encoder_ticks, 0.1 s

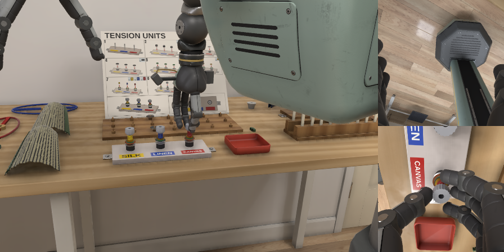R joints 117 14 -137 112 -44 11 -163, 467 -101 75, 0 0 -100, 96 -28 0, 20, tips 0 -18 145, 23 8 143, 0 19 147, -23 8 143. L joints 147 53 -123 139 -75 32 -99, 360 245 282, 0 0 -100, 0 -100 0, 126, tips 0 76 145, 23 -74 147, 0 -74 147, -23 -74 147. Torso joints 708. Base. Camera -178 380 356, 76 -56 -34, -59 -81 2
3379,2211,484,3324,1548,2170,197,20,0,-18,145,23,8,143,0,19,147,-23,8,143,3718,2648,649,3635,1192,2410,925,126,0,76,145,23,-74,147,0,-74,147,-23,-74,147,708,0,0,2048

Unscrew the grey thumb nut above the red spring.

3341,2247,539,3318,1483,2151,381,21,0,-18,144,23,10,143,0,21,147,-23,10,143,3718,2646,650,3634,1192,2410,925,126,0,76,145,23,-74,147,0,-74,147,-23,-74,147,707,0,0,2048
